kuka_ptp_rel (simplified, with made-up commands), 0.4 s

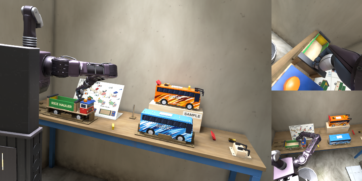R joints 87 50 -107 96 114 -42 -47, 484 -129 943, 1 0 -100, 22 98 0, 0, tips 11 34 104, 16 38 104, 5 37 103, -9 36 48, -18 35 43. Torso joints 711. Base. Camera -962 -614 1358, 98 4 -20, 7 -99 11

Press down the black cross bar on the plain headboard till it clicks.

PTP_REL {A1 1.47, A2 1.08, A3 0.32, A4 1.96, A5 -0.62, A6 -0.84, A7 1.66}
SET_thumb({thumb_x 0.1, thumb_y 1.6, thumb_z -1.6})
SET_index({index_x -0.5, index_y -1.1, index_z -0.1})
SET_middle({middle_x -0.1, middle_y -0.5, middle_z -1.0})
SET_torso({t1 7.8})
SET_base({forward 0.2, left 0.2, turn_left 0.05})
